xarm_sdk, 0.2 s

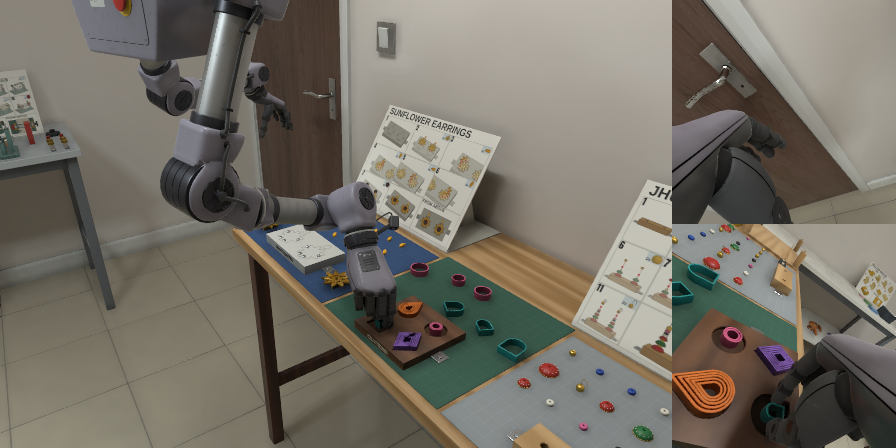R 145 -359 30, -2 -2 -100, -51 -86 3, 5, tips 14 32 125, 22 60 126, 5 44 70, -11 41 62, -27 38 56. L 593 425 158, 0 0 -100, -100 0 0, 96, tips 15 12 123, 26 -105 124, 5 -106 125, -16 -106 122, -40 -102 103. Base. Camera -482 -837 614, 66 61 -44, 67 -74 -3
right.set_servo_cartesian([144.6, -359.1, 30.0, 178.2, 0.3, -30.5])
right.set_gripper_position(45)
right.move_thumb(14.3, 31.8, 125.0)
right.move_index(21.6, 60.1, 126.4)
right.move_middle(5.0, 43.7, 69.8)
right.move_ring(-11.4, 40.7, 61.8)
right.move_little(-27.1, 37.6, 55.9)
left.set_servo_cartesian([592.6, 424.5, 158.5, -180.0, 0.0, -90.0])
left.set_gripper_position(850)
left.move_thumb(15.0, 12.0, 123.1)
left.move_index(25.9, -105.4, 124.4)
left.move_middle(5.0, -106.2, 125.3)
left.move_ring(-16.1, -106.3, 121.7)
left.move_little(-39.7, -102.0, 103.2)
base.move(0.0, 0.0, 0.0)

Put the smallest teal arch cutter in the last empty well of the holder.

right.set_servo_cartesian([144.4, -359.0, 29.6, 178.2, 0.3, -30.5])
right.set_gripper_position(58)
right.move_thumb(14.2, 30.6, 125.0)
right.move_index(21.6, 61.3, 126.4)
right.move_middle(5.0, 43.7, 69.7)
right.move_ring(-11.4, 39.3, 61.8)
right.move_little(-27.2, 37.1, 56.9)
left.set_servo_cartesian([592.7, 424.4, 158.6, -180.0, 0.0, -90.0])
base.move(0.0, -0.1, 0.0)
